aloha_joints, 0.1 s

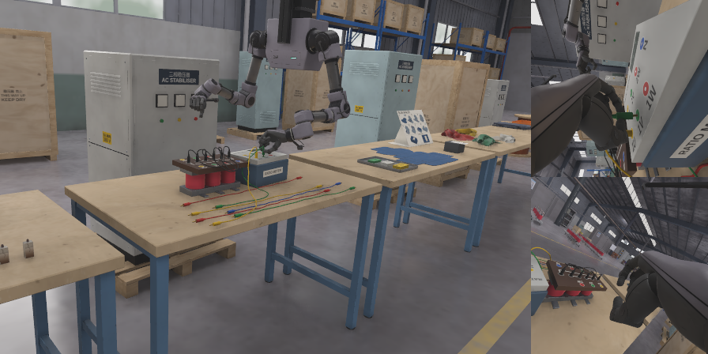R joints -3 13 113 62 -51 -45, 511 -172 284, 43 43 -80, 62 51 60, 10, tips 16 29 109, 22 64 109, 5 44 74, -11 40 66, -27 37 59. L joints -11 16 102 81 -56 -126, 434 182 158, 72 -26 -64, 10 96 -27, 4, tips 15 -30 108, 21 -54 111, 5 -44 74, -11 -40 66, -27 -37 59. Torso joints 710. Base. Camera 1904 1472 552, -74 -63 -26, -66 75 7
[-0.200, 0.277, 1.777, 1.406, -0.977, -2.195, 0.04, 0.015, -0.030, 0.108, 0.021, -0.054, 0.111, 0.005, -0.044, 0.074, -0.011, -0.040, 0.066, -0.027, -0.037, 0.059, -0.047, 0.226, 1.965, 1.088, -0.885, -0.779, 0.10, 0.016, 0.029, 0.109, 0.022, 0.064, 0.109, 0.005, 0.044, 0.074, -0.011, 0.040, 0.066, -0.027, 0.037, 0.059, 0.710, 0.000, 0.000, 0.000]

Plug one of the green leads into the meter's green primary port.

[-0.199, 0.278, 1.776, 1.405, -0.978, -2.195, 0.00, 0.017, -0.043, 0.104, 0.020, -0.044, 0.104, 0.005, -0.044, 0.072, -0.011, -0.040, 0.063, -0.027, -0.038, 0.057, -0.047, 0.226, 1.964, 1.088, -0.885, -0.779, 0.10, 0.015, 0.030, 0.108, 0.022, 0.064, 0.109, 0.005, 0.044, 0.074, -0.011, 0.040, 0.066, -0.027, 0.037, 0.060, 0.710, 0.000, 0.000, 0.000]
